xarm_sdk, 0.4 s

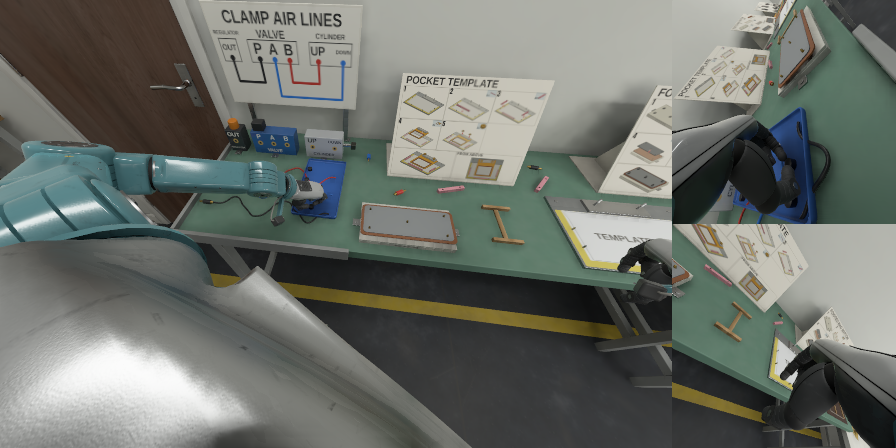R 556 -270 153, 12 -19 -97, 98 18 9, 29, tips 15 16 125, 16 77 126, 6 44 74. L 423 388 9, 18 25 -95, -88 47 -5, 3, tips 18 -33 107, 18 -58 108, 6 -44 74. Base. Head 38 54. Camera 114 45 537, 46 36 -81, 62 -78 0
right.set_servo_cartesian([556.1, -269.6, 153.4, 174.8, 12.1, 99.1])
right.set_gripper_position(257)
right.move_thumb(15.2, 16.3, 124.5)
right.move_index(15.6, 76.8, 125.9)
right.move_middle(6.4, 44.0, 74.0)
left.set_servo_cartesian([423.0, 387.8, 8.9, -177.1, 17.6, -117.1])
left.set_gripper_position(30)
left.move_thumb(17.8, -32.6, 106.6)
left.move_index(18.2, -58.1, 108.4)
left.move_middle(6.2, -43.8, 74.3)
base.move(0.0, 0.0, 0.0)
head.move(38.3, 54.1)

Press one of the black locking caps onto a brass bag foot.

right.set_servo_cartesian([556.3, -269.4, 153.5, 174.7, 12.1, 99.2])
right.set_gripper_position(260)
right.move_thumb(15.4, 16.1, 124.7)
right.move_index(15.6, 77.0, 125.9)
right.move_middle(6.4, 44.0, 74.1)
left.set_servo_cartesian([423.0, 388.0, 8.3, -177.2, 17.6, -117.1])
left.set_gripper_position(0)
left.move_thumb(17.9, -38.9, 104.1)
left.move_index(19.2, -53.1, 104.4)
left.move_middle(6.2, -43.9, 69.6)
head.move(38.2, 54.0)
